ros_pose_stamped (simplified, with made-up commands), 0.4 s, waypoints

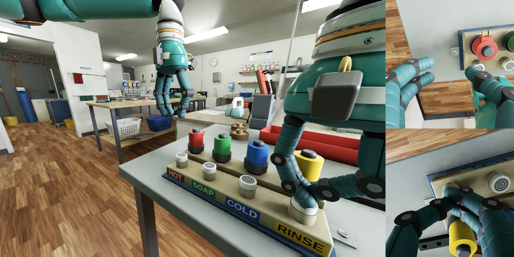R 363 64 69, 1 1 -100, 3 100 1, 0, tips 0 0 142, 12 1 144, -12 2 144. L 357 336 140, 0 -1 -100, 3 -100 1, 40, tips 0 29 146, 12 -28 147, -12 -28 147. Base. Camera 171 68 187, 66 70 -28, 73 -68 0
right_pose: {position: {x: 0.3633, y: 0.0639, z: 0.0690}, orientation: {x: 0.013, y: 1.000, z: 0.006, w: 0.006}}
right_gripper: {position: 0.0000}
right_thumb: {thumb_x: 0.0000, thumb_y: -0.0001, thumb_z: 0.1425}
right_index: {index_x: 0.0115, index_y: 0.0007, index_z: 0.1442}
right_middle: {middle_x: -0.0115, middle_y: 0.0023, middle_z: 0.1441}
left_pose: {position: {x: 0.3573, y: 0.3364, z: 0.1405}, orientation: {x: 1.000, y: 0.016, z: -0.001, w: 0.006}}
left_gripper: {position: 0.0398}
left_thumb: {thumb_x: 0.0000, thumb_y: 0.0289, thumb_z: 0.1455}
left_index: {index_x: 0.0115, index_y: -0.0280, index_z: 0.1467}
left_middle: {middle_x: -0.0115, middle_y: -0.0281, middle_z: 0.1469}
base: {forward: 0.0000, left: 0.0000, turn_left: 0.000}

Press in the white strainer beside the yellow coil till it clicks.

right_pose: {position: {x: 0.3627, y: 0.0615, z: 0.0721}, orientation: {x: 0.012, y: 1.000, z: 0.002, w: 0.005}}
right_thumb: {thumb_x: 0.0000, thumb_y: 0.0080, thumb_z: 0.1365}
right_index: {index_x: 0.0115, index_y: -0.0052, index_z: 0.1403}
right_middle: {middle_x: -0.0115, middle_y: -0.0026, middle_z: 0.1402}
left_pose: {position: {x: 0.3579, y: 0.3365, z: 0.1541}, orientation: {x: 1.000, y: 0.013, z: 0.000, w: 0.006}}
left_gripper: {position: 0.0452}
left_thumb: {thumb_x: 0.0000, thumb_y: 0.0319, thumb_z: 0.1455}
left_index: {index_x: 0.0115, index_y: -0.0310, index_z: 0.1467}
left_middle: {middle_x: -0.0115, middle_y: -0.0301, middle_z: 0.1469}
base: {forward: -0.0001, left: 0.0002, turn_left: 0.000}
